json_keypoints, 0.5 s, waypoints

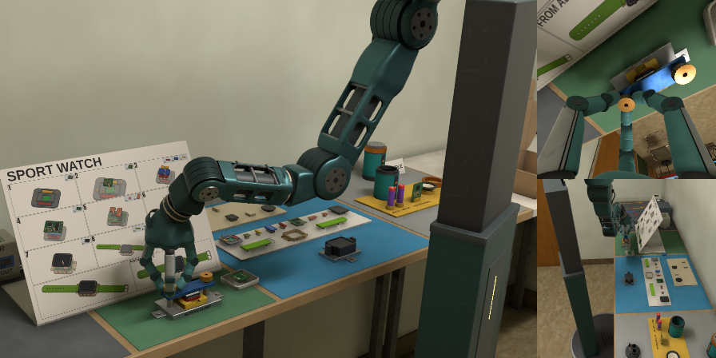R 335 406 56, 0 0 -100, -98 -20 0, 21, tips 0 -19 151, 16 9 152, -15 9 151. Base. Camera -474 1323 694, 51 -80 -32, -83 -55 5
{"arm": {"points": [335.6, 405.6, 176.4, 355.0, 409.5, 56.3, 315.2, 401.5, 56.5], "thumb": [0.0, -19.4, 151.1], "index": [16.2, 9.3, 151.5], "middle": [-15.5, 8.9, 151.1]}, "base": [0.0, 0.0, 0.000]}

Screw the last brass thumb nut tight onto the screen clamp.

{"arm": {"points": [335.9, 406.8, 177.5, 344.1, 395.2, 57.6, 328.5, 417.5, 57.4], "thumb": [0.0, -19.1, 151.0], "index": [15.4, 8.5, 151.1], "middle": [-14.3, 7.8, 150.5]}}
